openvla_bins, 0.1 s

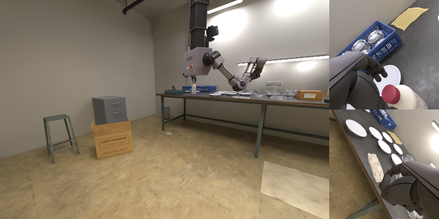R 936 -291 1338, 16 95 25, 19 -28 94, 0, tips 33 78 94, 26 110 121, 5 40 64, -11 38 58, -27 36 54. L 531 -505 2315, 2 98 22, -66 18 -73, 62, tips 15 -8 125, 24 -86 126, 5 -86 125, -11 -40 66, -27 -38 60. Base. Camera 1037, -2 -98 -21

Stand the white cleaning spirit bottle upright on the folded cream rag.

128 128 128 128 128 128 0 128 128 128 128 128 128 128 128 128 128 128 128 128 128 128 128 133 129 128 128 128 166 128 128 128 128 128 128 128 128 128 128 128 128 128 128 128 128 128 128
